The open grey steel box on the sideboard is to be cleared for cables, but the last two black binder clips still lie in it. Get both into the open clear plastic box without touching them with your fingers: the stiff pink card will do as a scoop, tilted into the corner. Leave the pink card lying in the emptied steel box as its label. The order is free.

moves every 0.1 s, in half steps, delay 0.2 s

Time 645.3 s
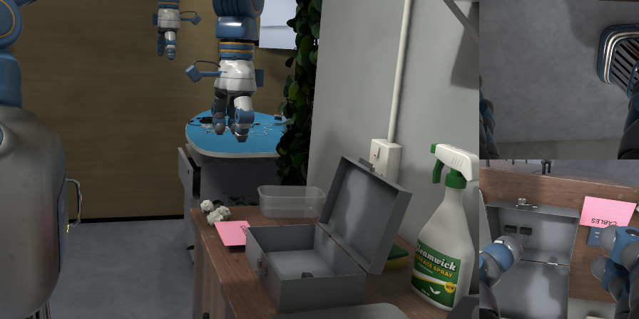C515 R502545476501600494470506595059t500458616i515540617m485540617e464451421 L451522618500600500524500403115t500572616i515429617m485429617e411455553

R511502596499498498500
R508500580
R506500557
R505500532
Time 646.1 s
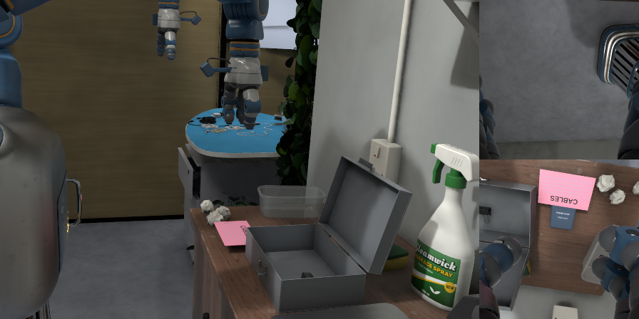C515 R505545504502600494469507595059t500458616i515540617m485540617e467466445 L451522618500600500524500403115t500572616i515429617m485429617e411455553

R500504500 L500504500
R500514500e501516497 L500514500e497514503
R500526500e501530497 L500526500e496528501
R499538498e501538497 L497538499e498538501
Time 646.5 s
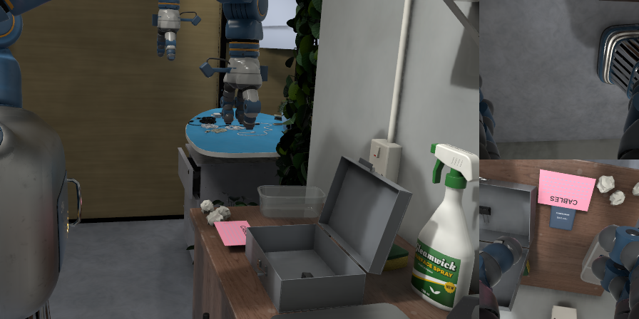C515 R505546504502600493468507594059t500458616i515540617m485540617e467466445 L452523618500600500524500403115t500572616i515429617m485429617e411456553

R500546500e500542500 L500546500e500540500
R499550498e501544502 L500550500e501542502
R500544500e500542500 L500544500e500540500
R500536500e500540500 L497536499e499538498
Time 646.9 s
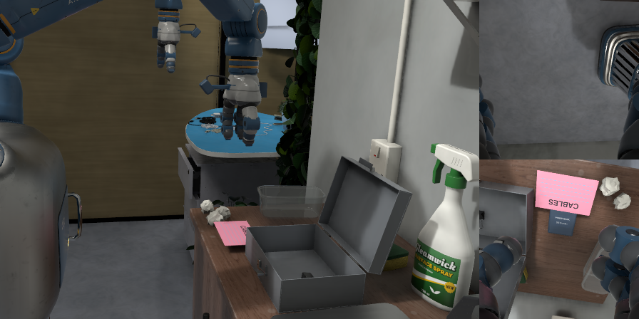C515 R505555504502600493468507594059t500458616i515540617m485540617e467473444 L452532618500600500524500403115t500572616i515429617m485429617e411463553

R500538500e500540500 L497538499e499540498
R497542499e500542500 L500540500e500542500
R498542501e500542500 L500540500e500542500
R500538500e500540500 L500540500e500542500
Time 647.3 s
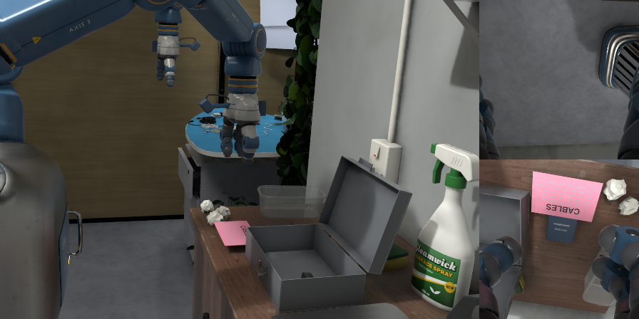C515 R505564504502600493468507594059t500458616i515540617m485540617e467483445 L451541618500600500524500403115t500572616i515429617m485429617e411472553

R500536500e500540500 L499538498e500540500
R499538498e500540500 L500538500e500540500
R499540498e500540500 L500540500e500540500
R500538500e500540500 L498538501e500540500
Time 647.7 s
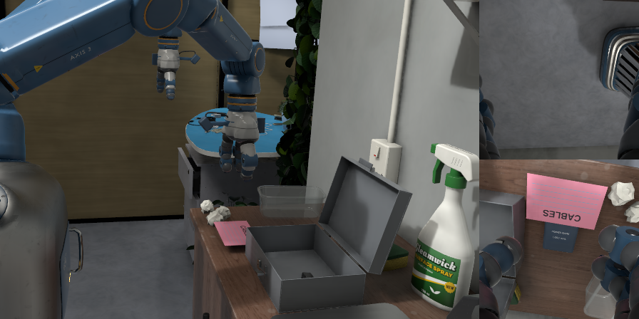C515 R505573504502600493468507594059t500458616i515540617m485540617e467492445 L451550618500600500524500403115t500572616i515429617m485429617e411481554

R498536501e500538500 L497534499e499538498
R498528501e497536499 L499526498e499538498
R500516500e497524499 L500516500e499528498
Re499508498
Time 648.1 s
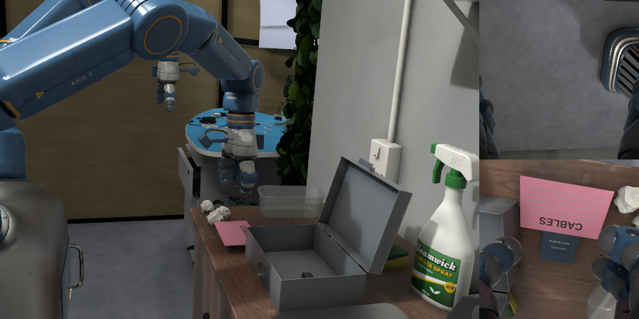C515 R505581504502600493468507594059t500458616i515540617m485540617e467500445 L451558618500600500524500403115t500572616i515429617m485429617e411490553

hold
hold
hold
hold
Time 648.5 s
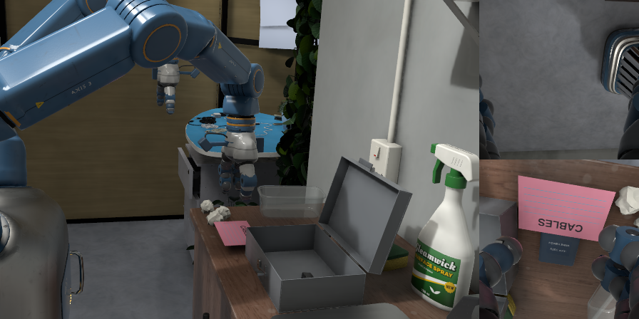C515 R505582504502600494468507594059t500458616i515540617m485540617e467503444 L452559618500600500524500403115t500572616i515429617m485429617e411493553

R483510495502498499500
R464520490504496501500
R448536485507492502500
R438552482508490504500
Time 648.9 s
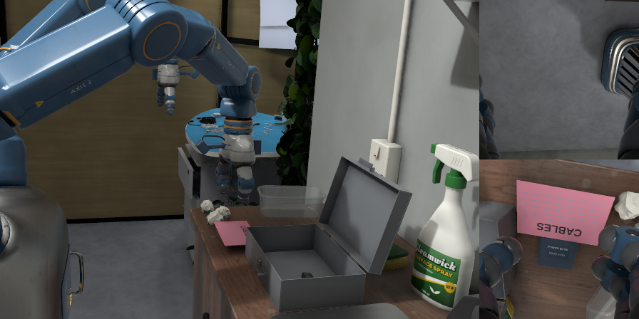C515 R503584503502600494467506594059t500458616i515540617m485540617e467502444 L452559618500600500524500403115t500572616i515429617m485429617e411493553

R447566483506490504500
R462572488505494502500
R481568494
R497556499
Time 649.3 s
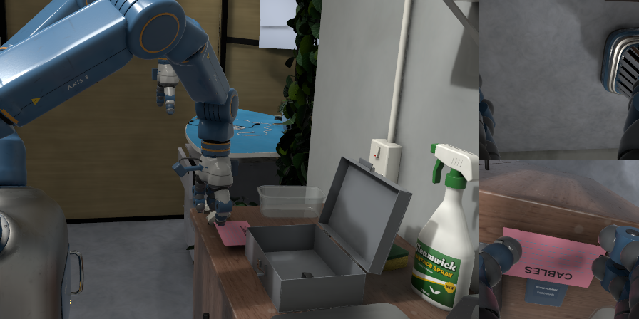C515 R491596500500600499461501592059t500458616i515540617m485540617e467500440 L451559618500600500524500403115t500572616i515429617m485429617e411493553

R514534503
R523516504500498500500
R525504506 L499500498
R521496505
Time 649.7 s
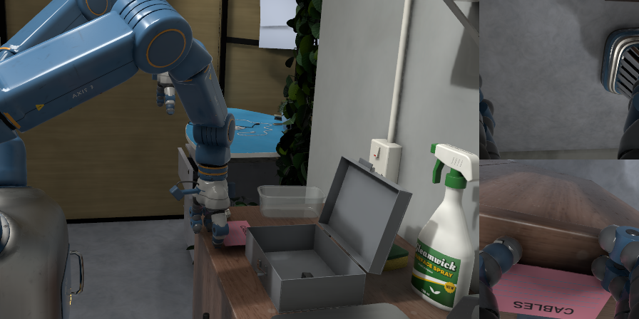C515 R492606500500600500460500592059t500458616i515540617m485540617e469505442 L452559618500600500524500403115t500572616i515429617m485429617e411493553

R509480507495502498500
R501464508490504495500
R512456521485510493500
R529458534480514490500
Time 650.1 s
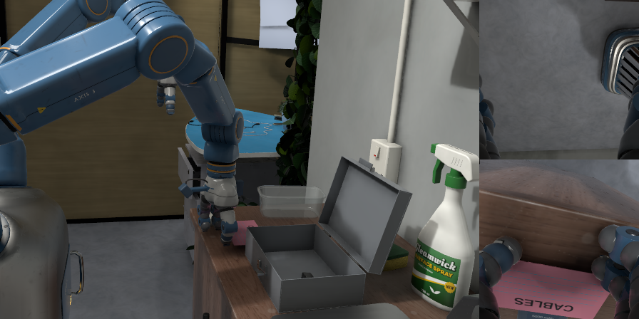C515 R495604501501600498461503592059t500458616i515540617m485540617e470507443 L452559618500600500524500403115t500572616i515429617m485429617e411493553

R541474543478516493500
R551488546479514495500
R551498541483512495500
R544502533490510495500
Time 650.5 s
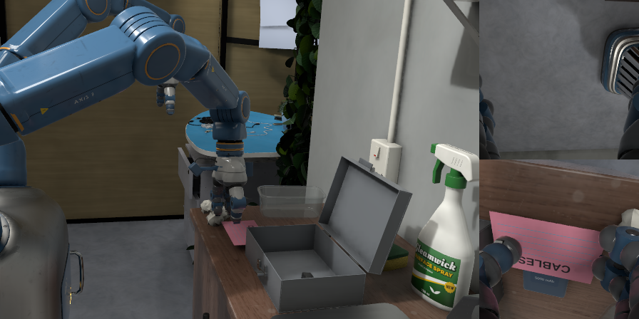C515 R502597509505598483471518594059t500458616i515540617m485540617e465511454 L452560618500600500524500403115t500572616i515429617m485429617e411493553

R529504521494506496500
R514502510
hold
hold
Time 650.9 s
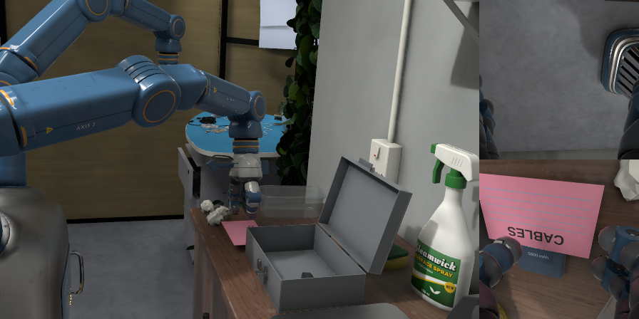C515 R510597515506597475477526594059t500458616i515540617m485540617e462530467 L452560618500600500524500403115t500572616i515429617m485429617e411493553

hold
R497512499
R496528499
R497534499
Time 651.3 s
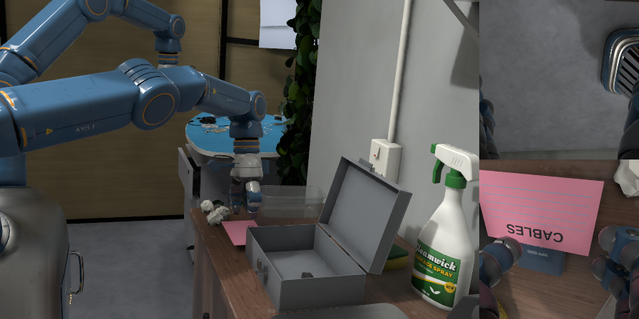C515 R510598515506597475477526594059t500458616i515540617m485540617e462532467 L452560618500600500524500403115t500572616i515429617m485429617e411493553

R499530496498500501500
R500518494496500499500
R502508493495500498500
R502500493495500498500
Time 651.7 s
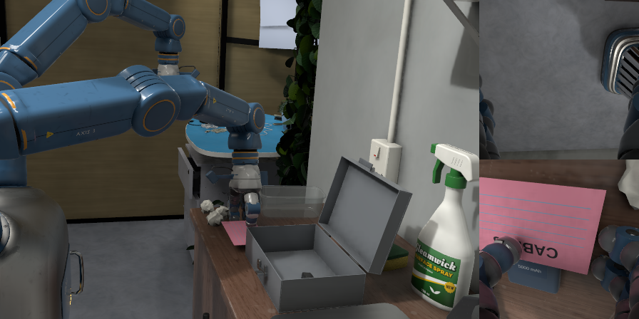C515 R510604515506596474477527593059t500458616i515540617m485540617e462535468 L452560618500600500524500403115t500572616i515429617m485429617e411493553

R500498489493500498500
R503498486493500498500
R504498482493500498500
R505498479
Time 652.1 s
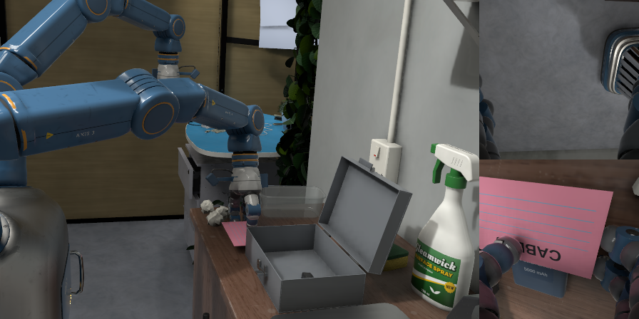C515 R510605513507595470477531592059t500458616i515540617m485540617e462536468 L452560618500600500524500403115t500572616i515429617m485429617e411493553

R504498482497500499500t500502500i500498500m500498500
R501492491496500499500
R499486503493500498500t500504500i500496500m500496500
R498480505t500502500i500498500m500498500
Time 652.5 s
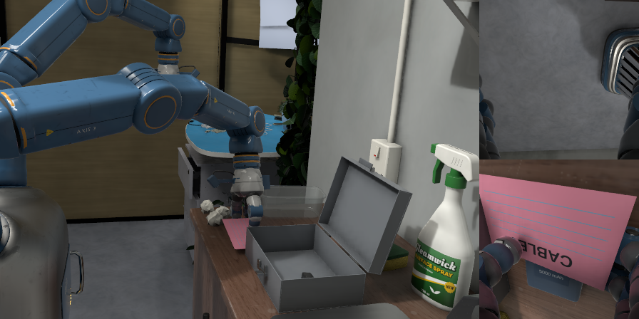C515 R512604509508594467477534591058t500459616i515540617m485540617e463533467 L452560618500600500524500403115t500572616i515429617m485429617e411493553

R499480503496500499500
R502478499495498498500t500504499i500497499m500497499
R499482498494494496500t500505500i500495500m500495500
R500484500494492494500
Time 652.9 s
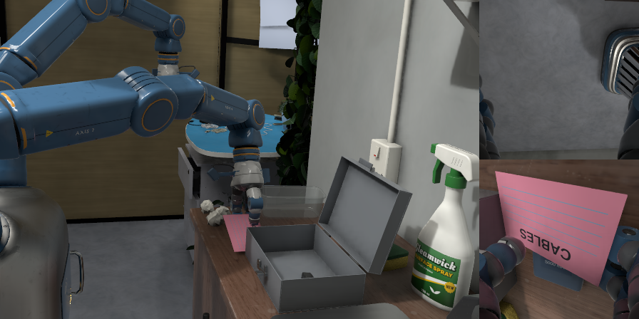C515 R511600510509592463478538590054t500461616i515538617m485538617e461535469 L452559618500600500524500403115t500572616i515429617m485429617e411493553

R502488499490490491500t500504500i500496500m500496500
R501494497488488490500t500504500i500495500m500495500
R501494496488488490500t500505500i500495500m500495500
R500496494485490488500i500495500m500495500
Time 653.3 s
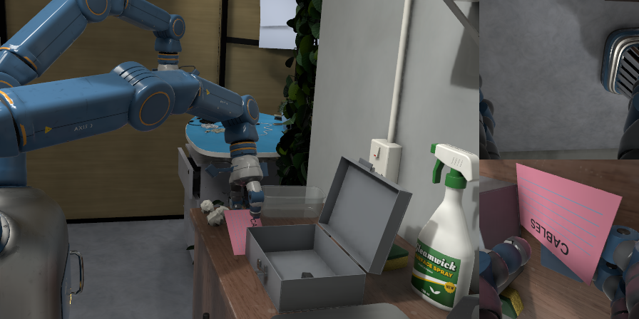C515 R512597509517589458474545585044t500466616i515533617m485533617e459533470 L452560618500600500524500403115t500572616i515429617m485429617e411493553

R500498494485494488500t500504500i500495500m500495500
R499502492488494490500t500504500i500495500m500495500
R502502489490496489500t500507500i500495500m500495500
R502502489490498491500t500504500i500495500m500495500
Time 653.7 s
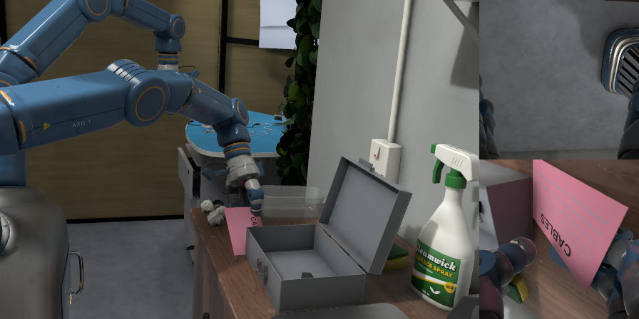C515 R512597508527583451473556578035t500470616i515528617m485528617e457532472 L452560618500600500524500403115t500572616i515429617m485429617e411493553

R501504491489498493500t500504500i500495500m500495500
R499506492490500495500t500505500i500495500m500495500
R499504492494502496500t500505500i500495500m500495500
R501502496t500505500i500495500m500495500
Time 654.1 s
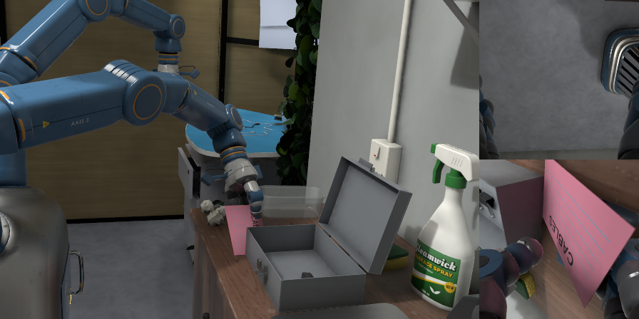C515 R512598506533577445475563573025t500475616i515523617m485523617e455532474 L452560618500600500524500403115t500572616i515429617m485429617e411493553

R498504501t500505500i500495500m500495500
R498504505t500505500i500494500m500494500
R498504505t500505500i500494500m500494500
Rt500505500i500493502m500493502
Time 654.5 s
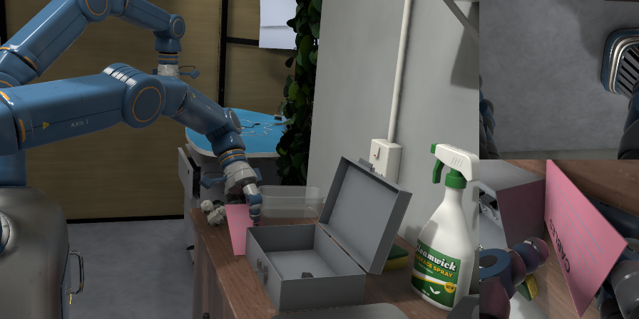C515 R512599506533575443477565572014t500481616i515518618m485518618e455534474 L452560618500600500524500403115t500572616i515429617m485429617e411493553

Rt500505500i500493502m500493502
Rt500505500i500492500m500492500
Rt500505500
Rt500504500
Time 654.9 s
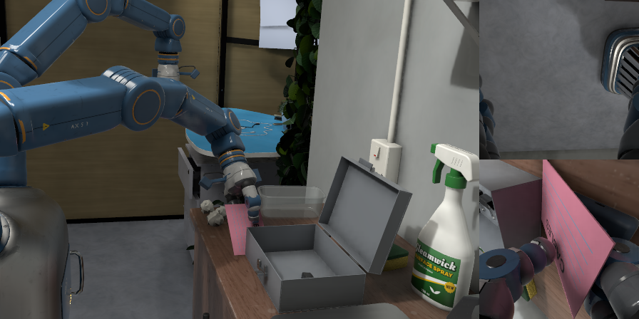C515 R512599506533575443476565572004t500486616i515513621m485513621e454535475 L452560618500600500524500403115t500572616i515429617m485429617e411493553

Rt500502498i500498499m500498499
R500496500t500504496i500496498m500496498
R499484504505500502500t500504496i500495498m500495498
R500464506512500504500t500505497i500495498m500495498
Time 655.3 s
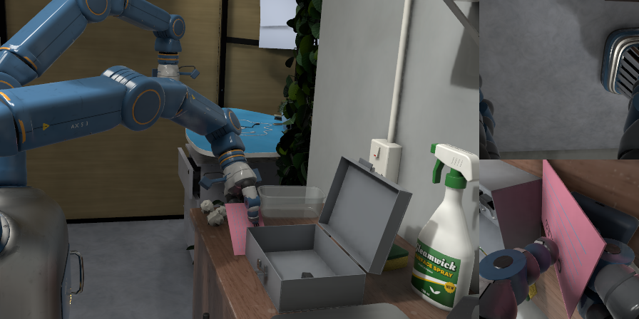C515 R512599506533575443476565572000t500488616i515510620m485510620e454535475 L452560618500600500524500403115t500572616i515429617m485429617e411493553

R504440501521500505500
R510420492528500507500i500495498
R515410484531500508500
R522412473531500508500
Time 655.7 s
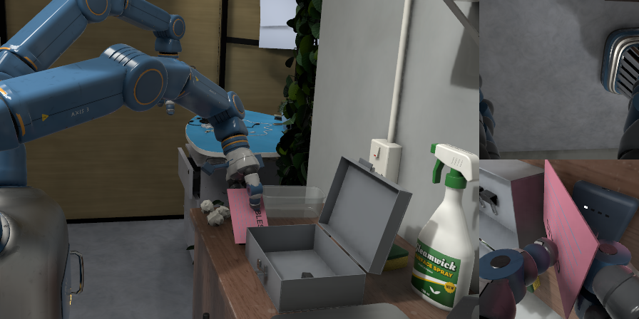C515 R513590507531582452475555579000t500488616i515509620m485509620e456525471 L452560618500600500524500403115t500572616i515429617m485429617e411493553

R530432449524500506500e525424416
R536458423517500505500e527438411
R539484409517500505500
R539500407521500505500
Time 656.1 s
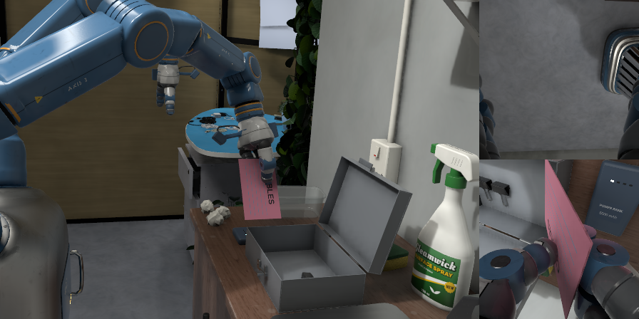C515 R518573498527592470472537588000t500488616i515509620m485509620e460505456 L451560618500600500524500403115t500572616i515429617m485429617e411493553

R533516409525500506500
R529526415525500506500
R521526435519500506500
R513520459514500503500
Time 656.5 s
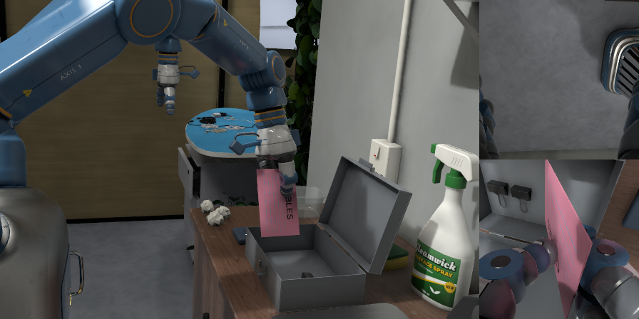C515 R526575478523596486471521593000t500488616i515509620m485509620e465495435 L452560618500600500524500403115t500572616i515429617m485429617e411493553

R506510481
hold
hold
hold
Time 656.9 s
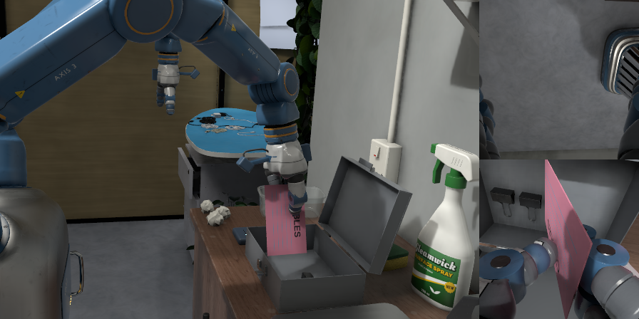C515 R529578470521598494470512595000t500488616i515509620m485509620e468493424 L452560618500600500524500403115t500572616i515429617m485429617e411493553

R510500486503502501500
R522502467504504501500
R533510450509504501500
R537520444511504502500
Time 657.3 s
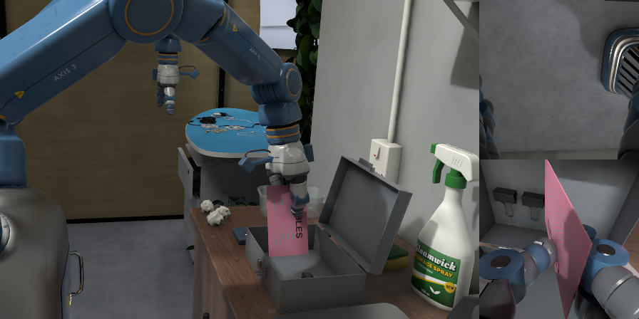C515 R531578468521598495471511595000t500488616i515509620m485509620e468494423 L451560618500600500524500403115t500572616i515429617m485429617e411493553

R530526453512502504500
R518526468510500503500
R508526482
R502526493497502499500
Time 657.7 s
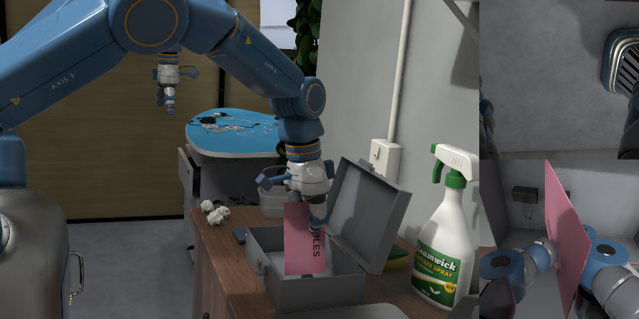C515 R538583458519598502473503596000t500488616i515509620m485509620e471496415 L452560618500600500524500403115t500572616i515429617m485429617e411493553

R500522500489504498500
R500518506482508496500
R502516512477514496500
R503514514477520496500
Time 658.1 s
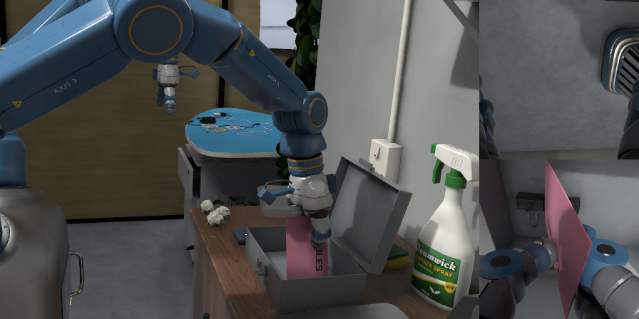C515 R538588456519598497475508597000t500488616i515509620m485509620e473499415 L452560618500600500524500403115t500572616i515429617m485429617e411493553

R507510514478524497500
R510510516478526497500
R510512516478526499500
R510512511481524500500
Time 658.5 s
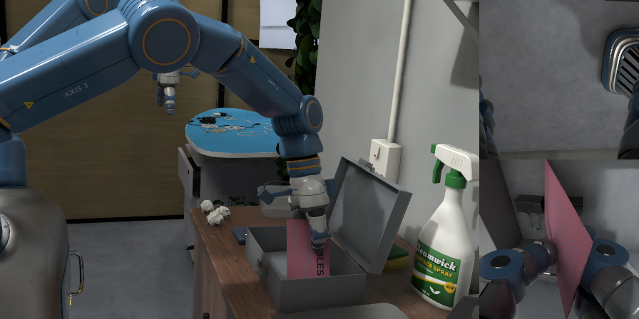C515 R540591459520596478491524597000t500488616i515509620m485509620e474504428 L451560618500600500524500403115t500572616i515429617m485429617e411493553

R512512504485520501500
R511510494487516500500
R507508485489508500500
R507506478492498501500
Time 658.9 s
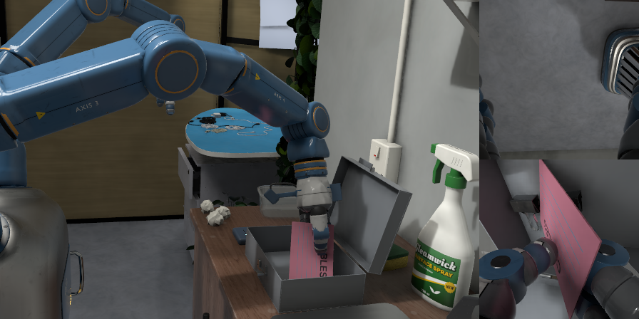C515 R542594461514592463507537593000t500488616i515509620m485509620e475515439 L451560618500600500524500403115t500572616i515429617m485429617e411493553

R503504480494492500500i500497499m500495498
R498504488494490500500
R494506496492486501500
R493508498487484500500
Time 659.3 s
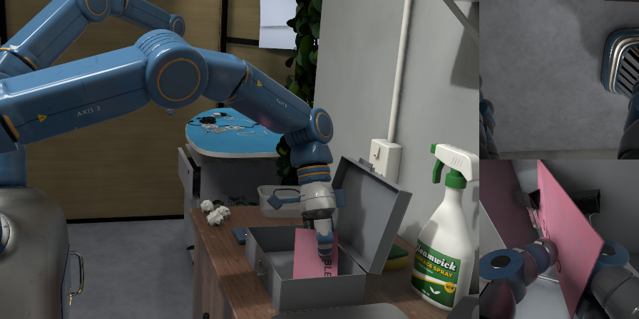C515 R543595458515589457505543590000t500488616i515509620m485509620e476518440 L452560618500600500524500403115t500572616i515429617m485429617e411493553

R491510499483482500500
R489512500481478500500
R486514503478476499500
R484514504478476497500
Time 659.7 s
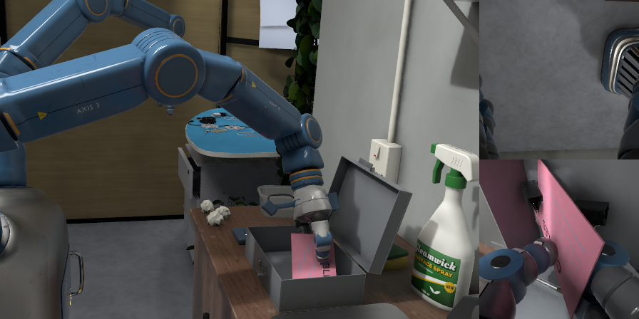C515 R542597457520584450494552585000t500488616i515509620m485509620e475517443 L452560618500600500524500403115t500572616i515429617m485429617e411493553

R485512501477478496500
R487506498477480496500
R490500502477488496500
R495496504476496494500
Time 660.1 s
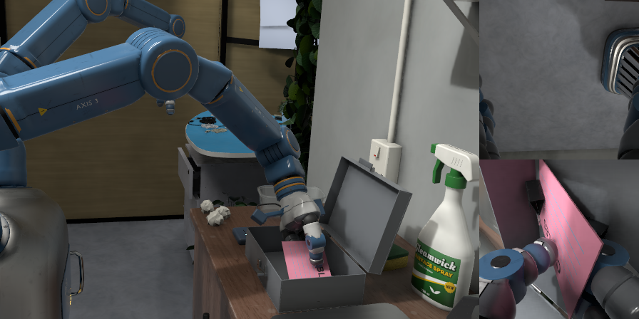C515 R539599458532574440482567572000t500488616i515509620m485509620e472517449 L452560618500600500524500403115t500572616i515429617m485429617e411493553

R498494507478500491500
R500494506478502493500
R498494507478502493500
R498494505476500494500
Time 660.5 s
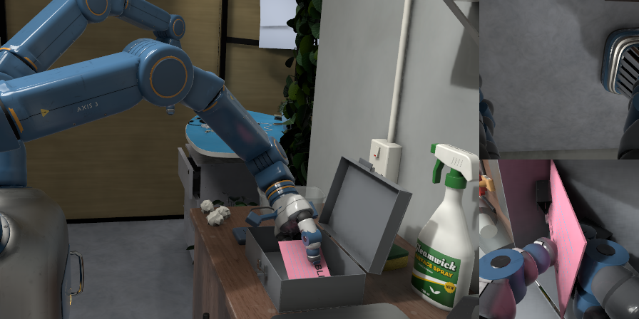C515 R538599459537561430483579559000t500488616i515509620m485509620e469521455 L452560618500600500524500403115t500572616i515429617m485429617e411493553

R498492505476500494500
R498490505476500494500
R498486505476500494500
R498482505475500494500
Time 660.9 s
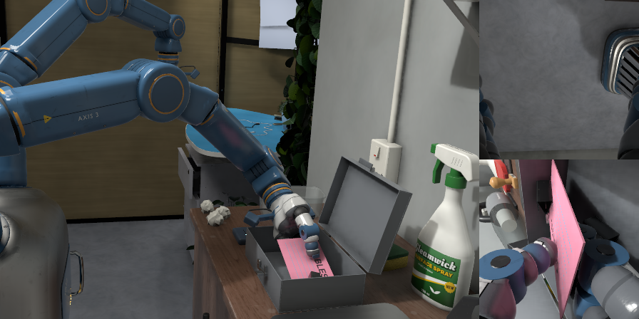C515 R537597460539546420487588545000t500488616i515509620m485509620e467529461 L452560618500600500524500403115t500572616i515429617m485429617e411493553

R496474506472498493500
R493468505471494491500
R488462507473486491500
R483460511478482491500
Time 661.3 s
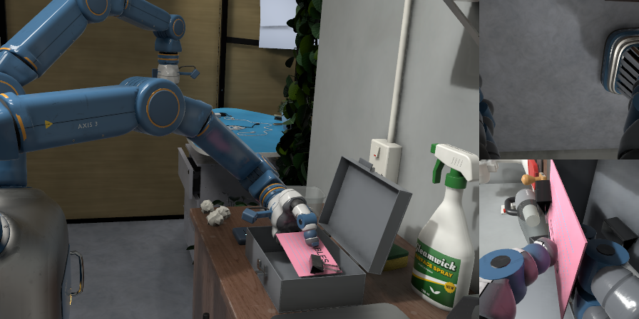C515 R537593462542528414491596527000t500488616i515509620m485509620e464536466 L452560618500600500524500403115t500572616i515429617m485429617e411493553

R483464512483482495500
R487474511490486497500
R492488507495492498500
hold
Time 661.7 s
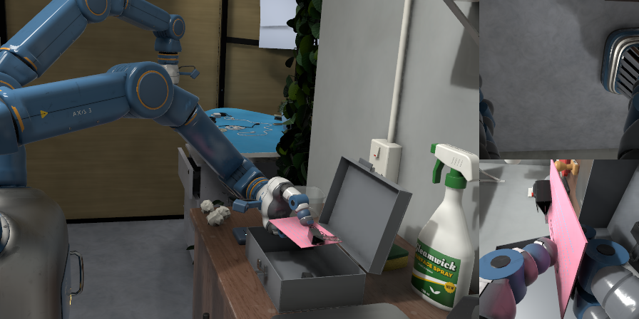C515 R533585464554512417494599511000t500488616i515509620m485509620e459531470 L451560618500600500524500403115t500572616i515429617m485429617e411493553

R500500500
hold
R499500503501500502500
R492498513499494503500
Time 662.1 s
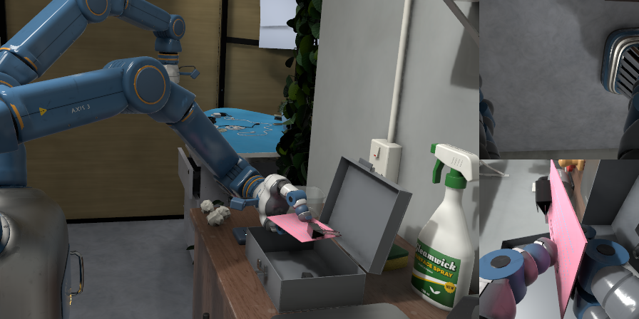C515 R533584464556511418495599509000t500488616i515509620m485509620e457529471 L452560618500600500524500403115t500572616i515429617m485429617e411493553

R484498527498486505500
R474496546499476503500
R468494558500470500500
R467496567500466500500e460470519
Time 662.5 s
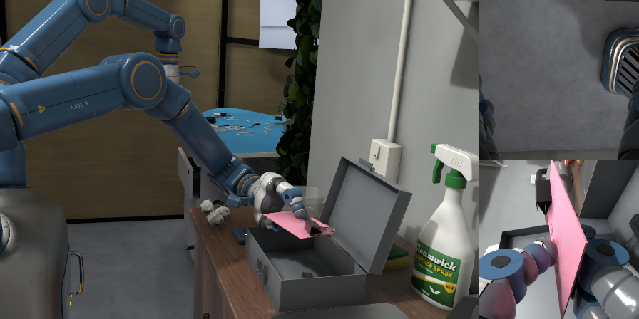C515 R531584469561511422491599508000t500488616i515509620m485509620e455527472 L452560618500600500524500403115t500572616i515429617m485429617e411493553

R468498569498464501500e464476517
R472498570500462500500
R474500569500462500500t500506496
R478502568500464500500
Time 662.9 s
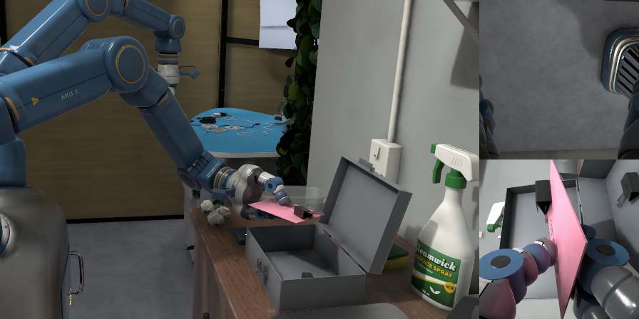C515 R524584483580511440490599505000t500488616i515509620m485509620e447521476 L452560618500600500524500403115t500572616i515429617m485429617e411493553

R482504573500464500500
R483504583500464500500
R483506593500466500500
R483506600501470502500
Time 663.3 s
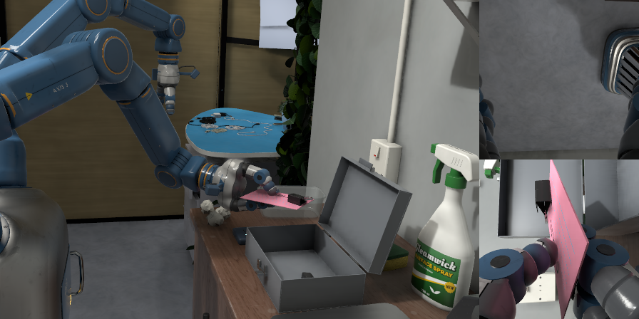C515 R519584499593511464489599502000t500489615i515509620m485509620e439518480 L452560618500600500524500403115t500572616i515429617m485429617e411493553

R482504604501474502500
R489504606501476504500
R496504606501476504500
R509504601502474506500
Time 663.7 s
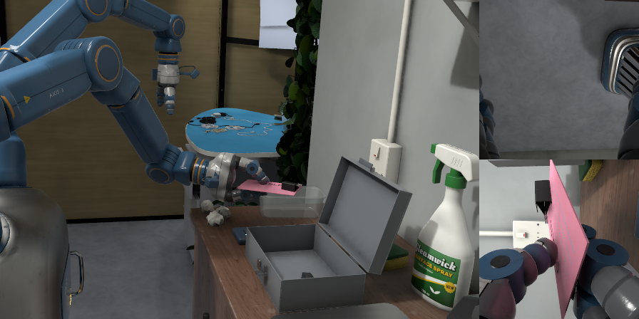C515 R515586521598512485488599500000t500489615i515509620m485509620e434522484 L452560618500600500524500403115t500572616i515429617m485429617e411493553

R519506593503476508500
R521504571501482508500
R519502546501488508500
R510498522501492504500
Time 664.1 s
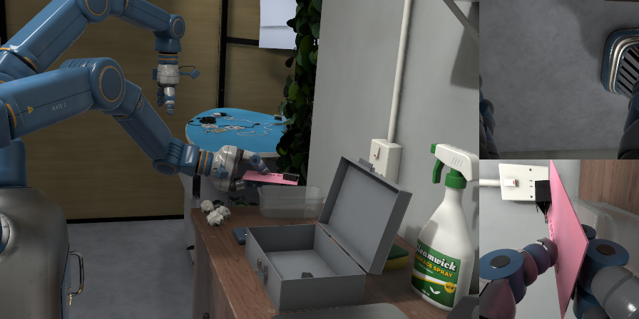C515 R518587542599517502483599499000t500489615i515509620m485509620e434531485 L452560618500600500524500403115t500572616i515429617m485429617e411493553

R504500505
hold
hold
R499500498500500506500
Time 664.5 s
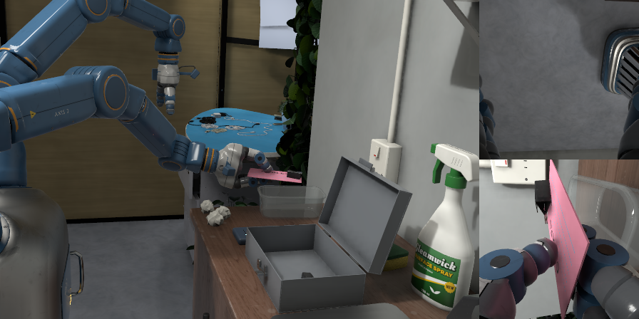C515 R520587547598519507481598498000t500489615i515509620m485509620e436534485 L451560618500600500524500403115t500572616i515429617m485429617e411493553

R499502498500500513500
R501502497501500521500
R504498499503498526500
R506494498503500533500
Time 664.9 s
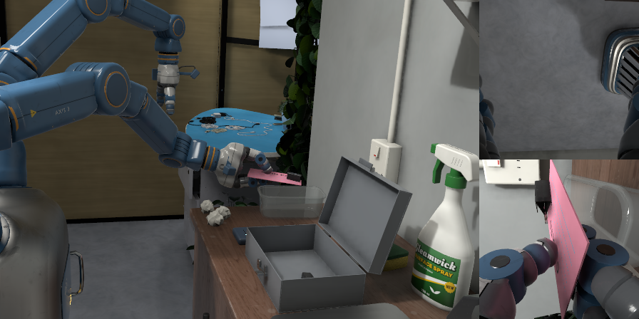C515 R520588546596526507474597498000t500489615i515509620m485509620e437533485 L451560618500600500524500403115t500572616i515429617m485429617e411493553

R506490498503500533500
R508486499503500533500
R508486499503500531500
R508486499503500526500
